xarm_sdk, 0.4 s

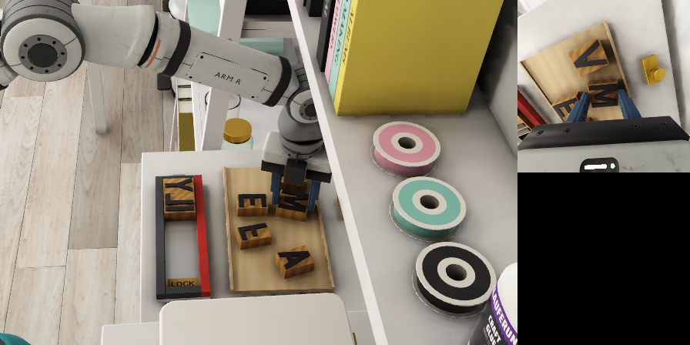R 763 138 36, 1 1 -100, 98 -21 1, 50. Camera 654 -685 893, 4 72 -70, 100 0 6
arm.set_servo_cartesian([762.9, 137.5, 36.4, 179.4, -0.5, 78.0])
arm.set_gripper_position(383)

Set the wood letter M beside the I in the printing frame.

arm.set_servo_cartesian([755.5, 135.2, 60.8, 179.4, -0.5, 78.5])
arm.set_gripper_position(306)
